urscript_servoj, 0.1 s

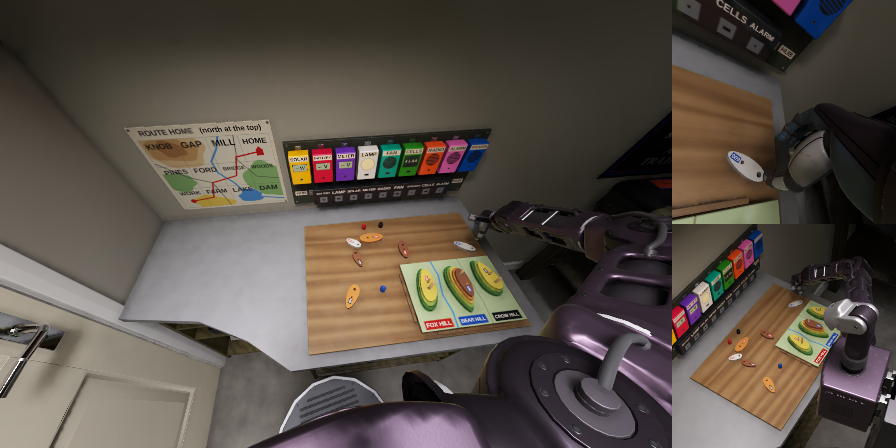R joints 71 79 -111 68 59 -24 64, 422 -601 105, 0 0 -100, 73 -68 0, 38, tips 13 14 104, 18 65 105, 3 65 105, -11 65 102, -23 67 92. Torso joints 788. Base. Head -17 50. Camera 124 -27 685, 62 -19 -77, -29 -96 0
servoj([1.2352, 1.3778, -1.9412, 1.1853, 1.0352, -0.4232, 1.1221])
rq_move(134)
set_thumb([0.013, 0.014, 0.104])
set_index([0.018, 0.065, 0.105])
set_middle([0.003, 0.065, 0.105])
set_ring([-0.011, 0.065, 0.102])
set_little([-0.023, 0.067, 0.092])
set_torso([0.788])
set_base([0.000, 0.000, 0.0000])
set_head([-0.2967, 0.8714])

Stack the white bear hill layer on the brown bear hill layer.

servoj([1.2002, 1.3502, -1.9458, 1.1517, 1.0245, -0.3914, 1.1541])
